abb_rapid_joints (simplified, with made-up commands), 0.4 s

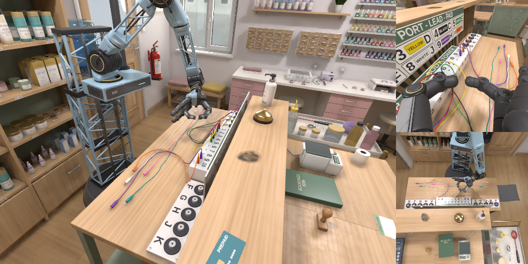R joints -14 43 22 126 -94 76 -103, 642 80 172, 55 -70 -45, -80 -60 -5, 13, tips 0 -20 157, 30 122 159, 0 16 159, -30 123 159. Torso joints 591. Camera 1168 -727 682, -46 72 -52, 83 56 4
MoveAbsJ [-13.5,42.8,22.0,125.6,-94.2,76.2,-102.9], v10, fine, tool0;
g_MoveTo 12.6;
Set_thumb [0.0,-19.8,157.0];
Set_index [30.3,122.3,158.9];
Set_middle [0.0,16.2,159.4];
Set_ring [-30.3,122.6,158.9];
Set_torso [591.5];

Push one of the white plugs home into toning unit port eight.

MoveAbsJ [-11.6,39.1,33.7,122.2,-72.4,68.4,-105.4], v300, fine, tool0;
g_MoveTo 13.4;
Set_thumb [0.0,-19.5,158.1];
Set_index [30.3,124.5,156.9];
Set_middle [0.0,17.7,160.0];
Set_ring [-30.3,125.2,156.4];
